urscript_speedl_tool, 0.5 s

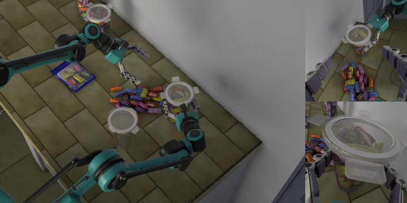R 129 1407 971, -20 36 91, 98 0 21, 96. L -11 1259 1017, 79 58 -20, -25 0 -97, 116. Camera 1549, 1 82 57, 100 -2 0

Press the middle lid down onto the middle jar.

speedl(in_tool([0.017, 0.080, 0.057, -0.48, -0.01, 0.19]), a=5) # right
rq_move(66) # right
speedl(in_tool([0.000, 0.000, 0.000, 0.00, 0.00, 0.00]), a=5) # left
rq_move(1) # left
